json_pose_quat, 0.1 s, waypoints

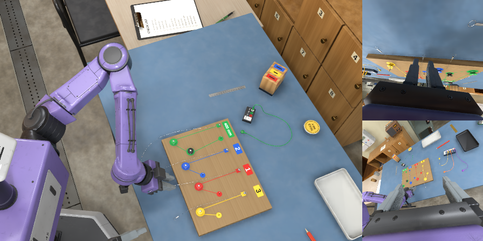R 429 -125 1242, 61 52 -60, 40 -85 -34, 94. L 452 171 894, 60 14 -79, -23 97 0, 22. Camera 497 -283 2142, -2 49 -87, 100 8 2
{"right": {"position": [0.429, -0.125, 1.242], "rotation": [0.241, -0.887, -0.121, -0.375], "gripper": 0.094}, "left": {"position": [0.452, 0.171, 0.894], "rotation": [0.323, -0.108, 0.940, 0.036], "gripper": 0.022}}

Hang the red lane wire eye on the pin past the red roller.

{"right": {"position": [0.430, -0.125, 1.242]}, "left": {"position": [0.462, 0.173, 0.881], "rotation": [0.324, -0.109, 0.939, 0.033]}}
